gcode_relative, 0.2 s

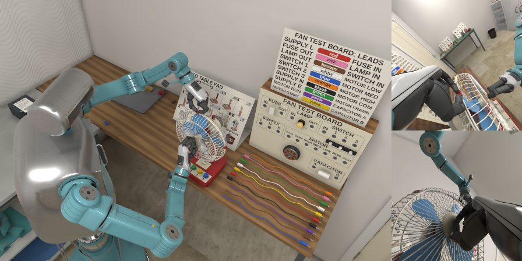R 534 17 267, 86 51 1, -18 29 94, 0, tips 17 39 106, 19 51 107, 6 44 68. L 558 55 394, 3 -10 -99, -57 82 -10, 2, tips 18 -33 107, 19 -56 108, 6 -44 63. Base. Camera 174 -850 1281, 27 65 -71, 93 -36 2

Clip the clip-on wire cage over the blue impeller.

T2 G91 G1 X-5.2 Y10.6 Z-2.9 A-4.9 B-2.8 C0.0 S0.0
